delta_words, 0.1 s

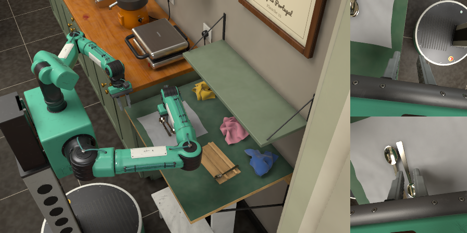R -104 1455 1370, -8 98 19, 93 0 36, 18. L -324 1402 1416, 14 94 -32, -90 -1 -43, 33. Base. Camera 1504, -4 72 69, 100 5 0

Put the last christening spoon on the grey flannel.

R right 13 up 1 near 15 cw 7 open 3 L right 0 B500500500
